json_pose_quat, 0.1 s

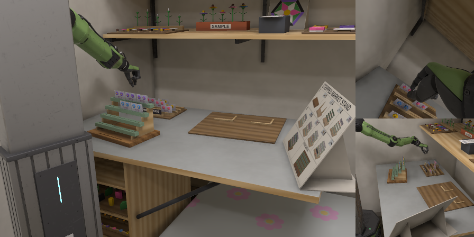R 473 -743 163, 4 -25 -97, 29 -92 25, 0, tips 21 36 125, 21 57 126, 6 34 78, -10 33 67. Base. Camera -1159 354 559, 72 -62 -30, -66 -75 -3
{"arm": {"position": [0.473, -0.743, 0.163], "rotation": [0.128, 0.981, 0.147, -0.001], "gripper": 0.000, "thumb": [0.021, 0.036, 0.125], "index": [0.021, 0.057, 0.126], "middle": [0.006, 0.034, 0.078], "ring": [-0.010, 0.033, 0.067]}, "base": [0.000, 0.000, 0.000]}

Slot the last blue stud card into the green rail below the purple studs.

{"arm": {"position": [0.455, -0.774, 0.161], "rotation": [0.165, 0.972, 0.165, 0.020], "thumb": [0.021, 0.037, 0.125]}, "base": [0.000, 0.000, -0.001]}
